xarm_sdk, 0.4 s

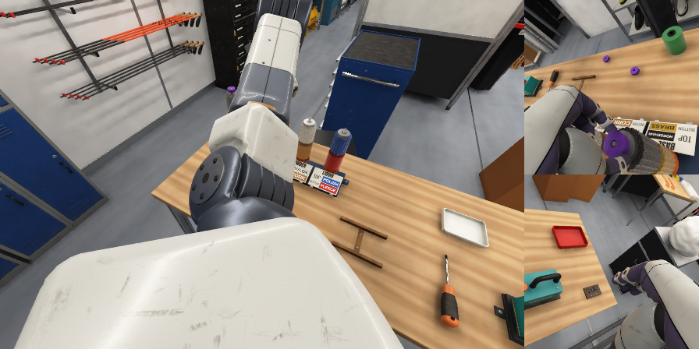R 610 -134 455, 0 0 -100, 100 0 0, 96, tips 15 -12 123, 21 106 124, 4 106 125, -13 107 122, -28 104 102. L 252 717 237, 0 0 -100, 5 100 0, 15, tips 16 -26 124, 15 -67 126, 7 -45 63, -10 -43 56, -22 -42 51. Base. Head 79 49. Camera 65 76 648, 13 64 -76, 98 -20 0
right.set_servo_cartesian([610.1, -134.3, 455.4, 180.0, 0.0, 90.0])
right.set_gripper_position(850)
right.move_thumb(14.9, -12.0, 123.1)
right.move_index(21.1, 105.6, 124.2)
right.move_middle(3.9, 106.3, 125.3)
right.move_ring(-12.5, 106.7, 121.6)
right.move_little(-28.1, 104.4, 102.2)
left.set_servo_cartesian([251.7, 717.2, 237.0, -179.9, -0.2, 177.3])
left.set_gripper_position(129)
left.move_thumb(15.7, -26.5, 124.3)
left.move_index(15.4, -67.2, 125.6)
left.move_middle(6.6, -44.9, 62.6)
left.move_ring(-10.4, -43.1, 55.6)
left.move_little(-21.8, -41.5, 50.6)
base.move(0.0, 0.0, 0.0)
head.move(78.7, 49.4)

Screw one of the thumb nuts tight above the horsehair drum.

right.set_servo_cartesian([610.4, -134.4, 455.2, 180.0, 0.0, 90.0])
left.set_servo_cartesian([252.7, 716.8, 237.0, -179.9, -0.2, 204.4])
left.set_gripper_position(176)
left.move_thumb(16.3, -21.7, 124.4)
left.move_index(15.4, -71.6, 125.8)
left.move_middle(6.6, -45.0, 62.5)
left.move_ring(-10.2, -42.5, 55.8)
left.move_little(-21.3, -41.2, 50.9)
head.move(78.6, 49.4)
